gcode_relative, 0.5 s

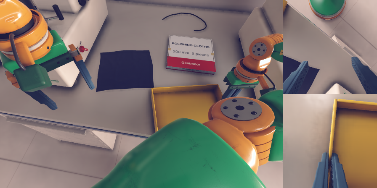R 117 -417 839, -13 7 -99, 52 85 0, 5. L 328 -5 1019, 0 0 -100, 0 100 0, 80. Camera 105 -41 1297, 41 -29 -87, -58 -81 0

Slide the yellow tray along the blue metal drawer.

T1 G91 G1 X40.3 Y64.7 Z-0.1 A-0.2 B0.2 C1.0 S0.2
T2 G91 G1 X0.7 Y0.0 Z-0.1
